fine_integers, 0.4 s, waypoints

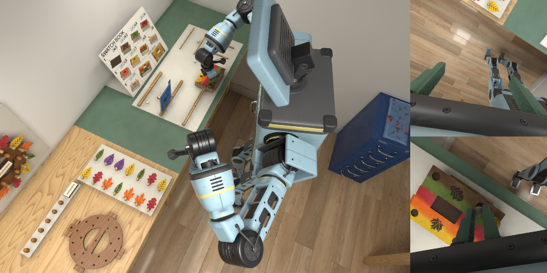R 301 -364 883, -30 -17 -94, -50 86 0, 15. L 282 319 1229, 0 0 -100, 0 -100 0, 110. Base. Camera 260 647 2120, 2 -46 -89, -98 -16 6
30098,-36426,88323,7291,-27037,1300,1472,28227,31907,122923,31394,2,-54,11000,0,0,0

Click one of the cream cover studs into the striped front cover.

29838,-36435,87665,7293,-27030,1320,0,28239,31963,122850,31391,-1,-70,11000,1,7,4
